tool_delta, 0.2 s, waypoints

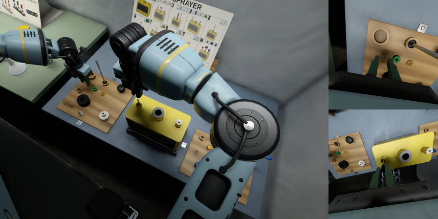R -64 493 326, 0 100 0, 90 0 -43, 12. L -362 725 538, 0 100 -1, 90 0 -43, 25. Base. Camera 769, 5 88 47, 100 -6 0

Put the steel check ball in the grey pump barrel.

R500501505500500500497 L500501505499500501500 B500500500
